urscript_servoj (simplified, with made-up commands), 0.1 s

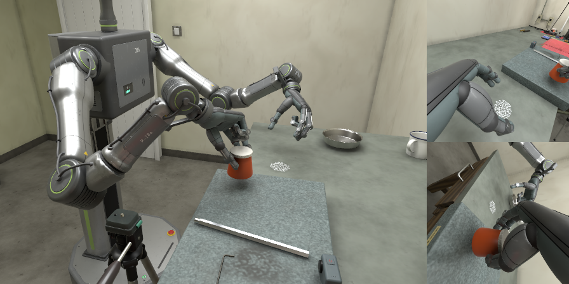R joints 31 50 115 73 -83 -55, 647 -356 1050, 56 -10 -82, 17 99 0, 55, tips 18 18 148, 28 91 149, 7 89 149, -12 51 67, -26 50 60. L joints 59 1 66 51 -86 12, 752 -83 1040, -36 -55 -75, -84 55 0, 92, tips 18 -1 148, 29 -110 149, 8 -111 149, -12 -48 78, -25 -46 71. Torso joints 727. Camera 781 -1088 1421, -25 88 -40, 96 27 0
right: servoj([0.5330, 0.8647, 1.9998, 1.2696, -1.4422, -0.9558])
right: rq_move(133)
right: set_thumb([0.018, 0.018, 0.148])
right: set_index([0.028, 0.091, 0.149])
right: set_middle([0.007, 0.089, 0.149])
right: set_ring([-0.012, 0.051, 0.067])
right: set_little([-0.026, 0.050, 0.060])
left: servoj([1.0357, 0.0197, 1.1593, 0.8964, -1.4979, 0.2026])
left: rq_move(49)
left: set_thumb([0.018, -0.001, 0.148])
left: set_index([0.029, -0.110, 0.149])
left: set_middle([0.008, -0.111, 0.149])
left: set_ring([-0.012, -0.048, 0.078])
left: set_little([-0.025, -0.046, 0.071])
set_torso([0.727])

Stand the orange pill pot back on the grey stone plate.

right: servoj([0.4542, 0.9745, 1.9403, 1.3693, -1.3292, -1.0546])
right: rq_move(165)
right: set_thumb([0.018, 0.029, 0.147])
right: set_index([0.027, 0.084, 0.148])
right: set_middle([0.007, 0.084, 0.148])
right: set_ring([-0.012, 0.050, 0.067])
right: set_little([-0.025, 0.049, 0.061])
left: servoj([1.0367, 0.0202, 1.1564, 0.8971, -1.4976, 0.2014])
left: rq_move(50)
left: set_index([0.029, -0.111, 0.149])
